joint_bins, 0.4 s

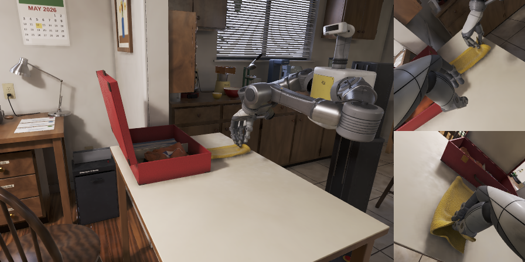R joints 61 40 -84 132 23 -82 85, 506 -3 43, 2 1 -100, 92 39 2, 0, tips 17 39 134, 25 54 136, 6 54 135, -11 52 132. L joints 48 75 -41 127 93 -64 -8, 542 248 158, -2 7 -100, -39 92 7, 30, tips 15 -27 134, 25 -74 135, 6 -74 135, -12 -74 132. Torso joints 652. Base. Camera 749 1310 522, -1 -95 -30, -100 0 3

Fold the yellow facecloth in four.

133 128 133 127 141 127 125 0 128 128 128 128 128 128 128 128 128 128 128 128 128 128 128 128 128 128 128 75 128 128 128 128 128 128 128 128 128 128 128 128 128 128 128 128
